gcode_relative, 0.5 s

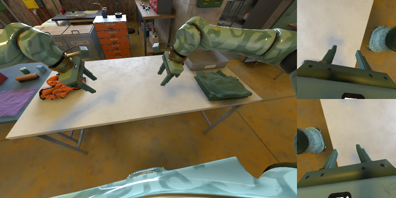R 506 -142 240, 20 30 -93, 98 -1 21, 59. L 512 179 244, 19 -30 -93, -98 0 -20, 60. Base. Head -10 52. Camera 145 -12 556, 61 -11 -79, -17 -98 0

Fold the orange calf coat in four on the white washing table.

T1 G91 G1 X-0.2 Y-0.5 Z0.0
T2 G91 G1 X-0.2 Y-0.5 Z0.2
M100 (base) 4.7 18.2 0.0
